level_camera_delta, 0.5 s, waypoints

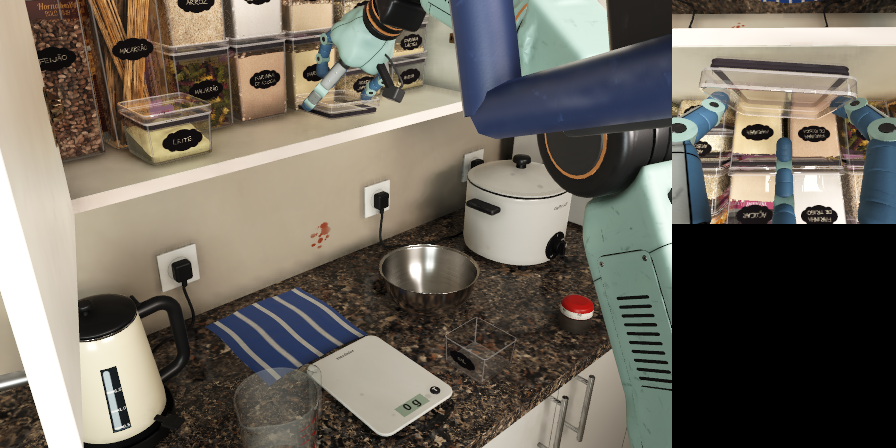R -15 193 926, -48 63 61, -87 -39 -29, 80, tips 0 -68 148, 51 29 147, -15 9 146. Camera 719, -1 43 90, 100 2 0

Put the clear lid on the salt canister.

R578515407498505499485t500509501i490486500m500500500
